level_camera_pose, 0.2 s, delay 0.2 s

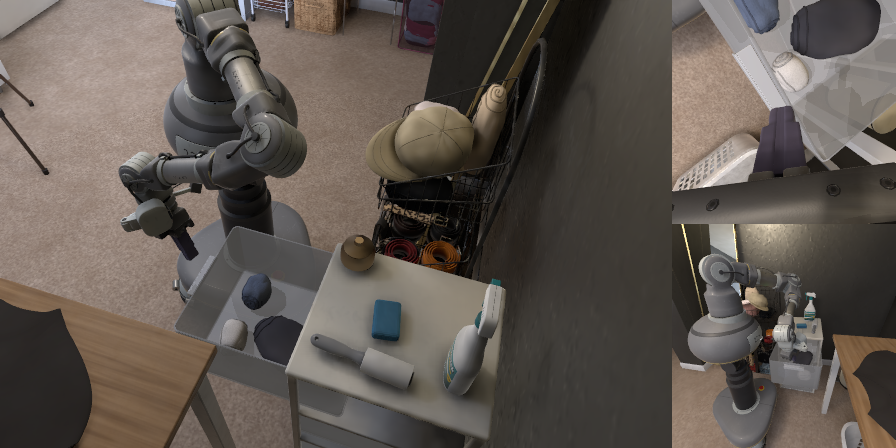R -307 931 686, 34 90 -27, 73 -44 -52, 0. Camera 1620, 3 76 65, 100 -4 0
R423733422534590473573456448000

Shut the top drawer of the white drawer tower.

R414747425536591477576458450000
